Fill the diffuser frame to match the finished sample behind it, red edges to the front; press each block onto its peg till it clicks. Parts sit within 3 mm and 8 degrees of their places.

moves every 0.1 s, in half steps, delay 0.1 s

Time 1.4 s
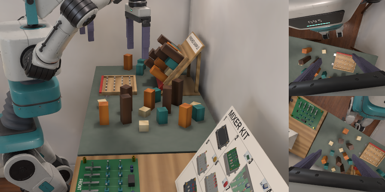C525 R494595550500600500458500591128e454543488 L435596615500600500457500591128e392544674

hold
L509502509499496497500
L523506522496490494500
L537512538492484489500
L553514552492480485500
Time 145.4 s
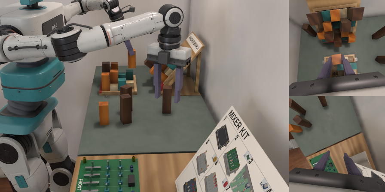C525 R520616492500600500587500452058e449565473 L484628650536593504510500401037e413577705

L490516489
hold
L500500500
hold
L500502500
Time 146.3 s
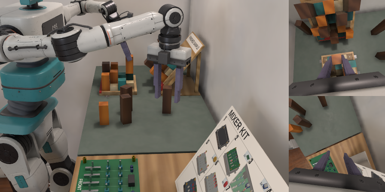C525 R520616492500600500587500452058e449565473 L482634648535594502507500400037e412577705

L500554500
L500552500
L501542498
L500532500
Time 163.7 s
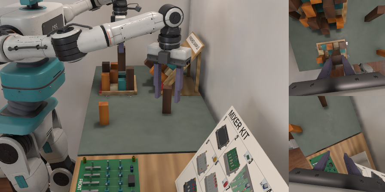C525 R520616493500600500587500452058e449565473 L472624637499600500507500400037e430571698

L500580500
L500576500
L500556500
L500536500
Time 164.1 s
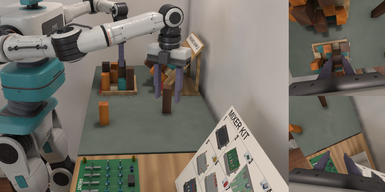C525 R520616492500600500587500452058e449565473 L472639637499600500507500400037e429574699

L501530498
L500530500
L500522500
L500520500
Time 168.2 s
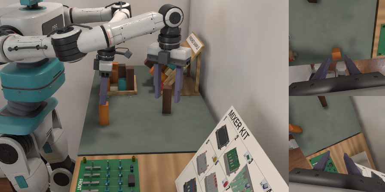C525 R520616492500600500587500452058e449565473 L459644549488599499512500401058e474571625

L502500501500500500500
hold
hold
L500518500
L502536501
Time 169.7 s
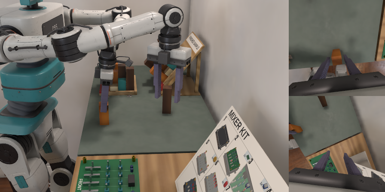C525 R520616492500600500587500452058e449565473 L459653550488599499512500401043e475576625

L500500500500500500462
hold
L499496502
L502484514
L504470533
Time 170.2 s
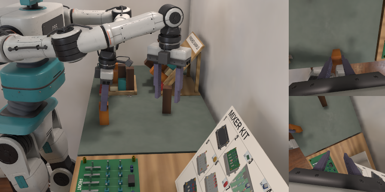C525 R520616492500600500587500452058e449565473 L459653550488599499512500401037e475576625

L507460556
L509458575
L508458586
L510458591502502501500
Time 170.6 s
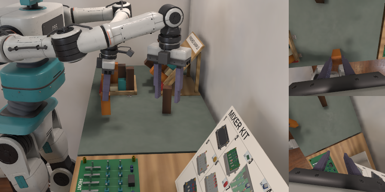C525 R520616492500600500587500452058e449565473 L461644563488599498512499401037e473570642

L511458594
L511460594502502501500
L511460594
L511458594502502501500
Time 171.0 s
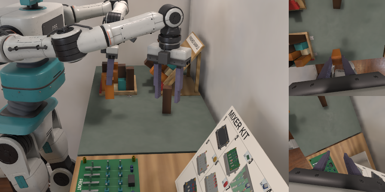C525 R520616492500600500587500452058e449565473 L463635584488599498511499401037e466567663

L510460596e450488582
L510460596e444486575
L511460594503502499500
L511460594
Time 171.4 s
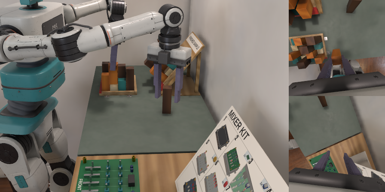C525 R520616492500600500587500452058e449565473 L465627602488599498510499401037e457565677

L510460596502502501500
L512464596
L513476599
L512488601502502501500
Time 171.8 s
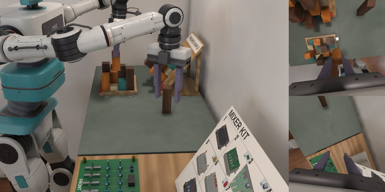C525 R520616492500600500587500452058e449565473 L467618625488599498509499400037e439568693

L513498604
L512506601
L512520587
L509530570503502499500
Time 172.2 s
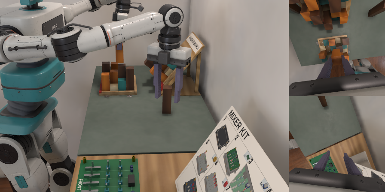C525 R520616492500600500587500452058e449565473 L469618647488599498508499400037e426573701

L506530552
L504522533
L503512517
hold
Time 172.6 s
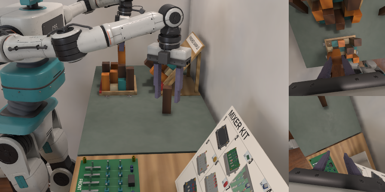C525 R520616492500600500587500452058e449565473 L470624657488599499507500400037e421575702

hold
hold
hold
L498508499
L497522501
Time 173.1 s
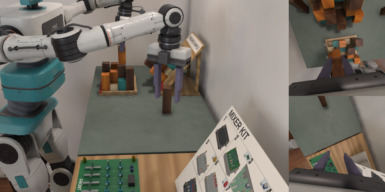C525 R520616492500600500587500452058e449565473 L470625657488599499507500400037e421575703

L497550501499500502500
L500574500
L500586500
L500584500
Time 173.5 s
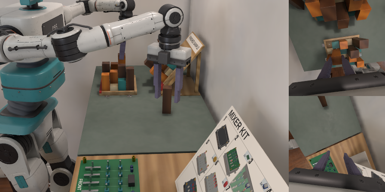C525 R520616492500600500587500452058e449565473 L470639657487599499507500400037e419577703

L500560500
L500536500
L501530498
L500532500
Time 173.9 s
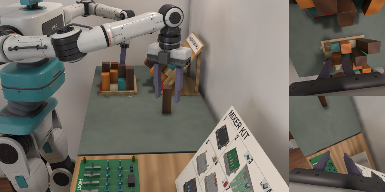C525 R520616492500600500587500452058e449565473 L470650657487599499507500400037e419579703

L500522500
L500520500
L500510500
L500500500
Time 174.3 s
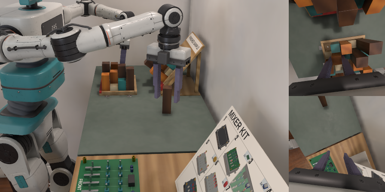C525 R519616492500600500587500452058e449565473 L470650657487599499507500400037e419579703

L500498500
L500496500
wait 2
L500498500500502500511
hold
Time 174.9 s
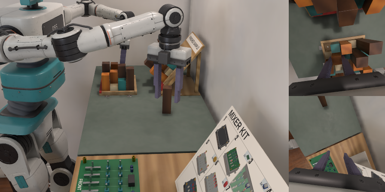C525 R520616492500600500587500452058e449565473 L470650657487599499507500400037e419579703

L500498500500500500500
L500500500
hold
hold
L500490500
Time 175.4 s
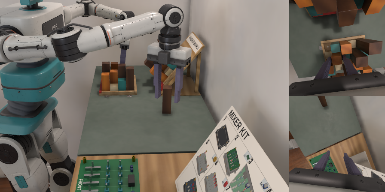C525 R520616493500600500587500452058e449565473 L470650657487599499507500400048e419579703

L501474498
L501456494
L500442487501500498500
L502442468501500494500e513484495
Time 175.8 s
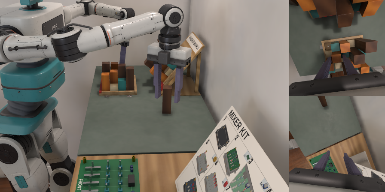C525 R520616492500600500587500452058e449565473 L470644657488599499507500400048e419578703

L503452446500500491500e525482490
L506468436501500489500e533486487
L506486436501500489500e539490483
L506494445500500491500
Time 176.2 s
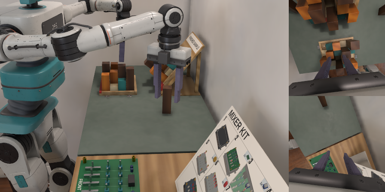C525 R520616492500600500587500451058e449565473 L471634647494600500507500400048e424575701

L502498459499500493500
L501500474500500496500
hold
L501500498
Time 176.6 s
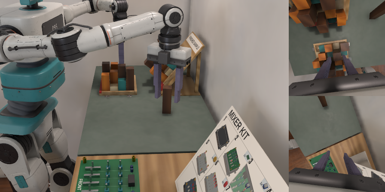C525 R520616492500600500587500452058e449565473 L472633637500600500507500400048e430573699

hold
hold
L500500500500500500460
L500500500500500500460
L500500500500500500460
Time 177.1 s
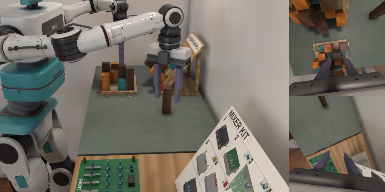C525 R520616492500600500587500452058e449565473 L472633637500600500507500400048e430573699

L500500500500500500460
L500500500500500500480
hold
hold
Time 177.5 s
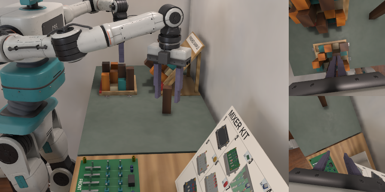C525 R520616492500600500587500452058e449565473 L472633637500600500507500400006e430573699

hold
L500506500
L499514502
L499522502
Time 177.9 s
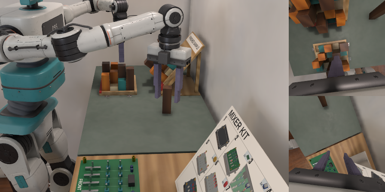C525 R520616492500600500587500452058e449565473 L472634637500600500507500400000e430574699

L500526500
L500526500
L500526500
L500530500
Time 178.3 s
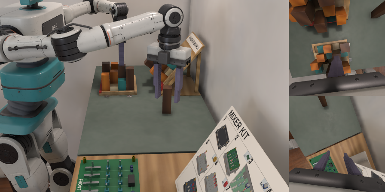C525 R519615492500600500587500452058e449565473 L472637637500600500507500400000e430575699

hold
L499522502
L499504502
L499486502
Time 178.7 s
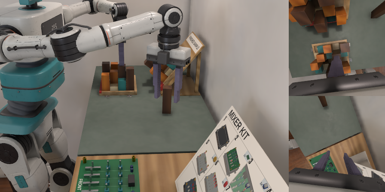C525 R519616492500600500587500452058e449565473 L472637637500600500507500400000e430575699

L500468500
L498466499
L500482500
hold
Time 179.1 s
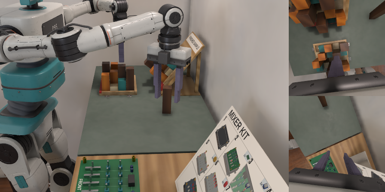C525 R520616492500600500587500452058e449565473 L472632637500600500507500400000e430574699

hold
hold
L499502517500500500540
L498506537500500500540
